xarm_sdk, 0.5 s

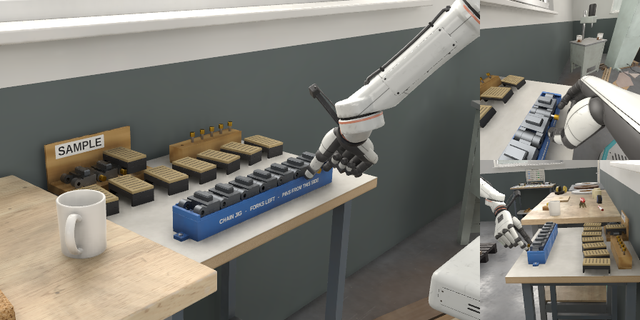R 559 5 62, 61 0 -79, -1 -100 0, 33, tips 21 29 177, 21 104 178, 9 62 105, -14 57 94, -31 55 85. Base. Camera -210 1168 538, 63 -71 -32, -74 -67 2
arm.set_servo_cartesian([558.6, 5.4, 61.6, -180.0, -37.5, -0.3])
arm.set_gripper_position(204)
arm.move_thumb(21.1, 28.9, 176.7)
arm.move_index(21.4, 104.1, 178.5)
arm.move_middle(8.9, 61.8, 105.2)
arm.move_ring(-13.8, 57.3, 93.8)
arm.move_little(-30.6, 55.2, 84.5)
base.move(0.0, 0.0, 0.0)

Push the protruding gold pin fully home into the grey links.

arm.set_servo_cartesian([539.4, 32.8, 63.7, -179.8, -34.9, 3.0])
arm.set_gripper_position(195)
arm.move_thumb(21.1, 30.5, 176.7)
arm.move_index(21.3, 103.3, 178.5)
arm.move_middle(8.7, 62.2, 105.2)
arm.move_ring(-13.8, 57.3, 94.0)
arm.move_little(-30.4, 55.4, 83.9)
